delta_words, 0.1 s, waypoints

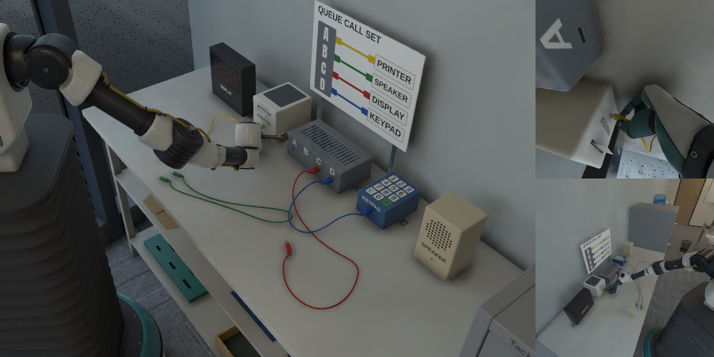R -33 1077 1498, 6 5 100, -4 100 -5, 0, tips 16 37 124, 16 56 125, 7 45 63, -11 43 56, -22 42 51. Base. Camera 1119, 0 65 76, 100 0 0

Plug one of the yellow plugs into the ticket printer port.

R right 3 up 1 away 2 tipaway 0 open 1t503518493i504481492m500500500r501500500l500500500 B500500499
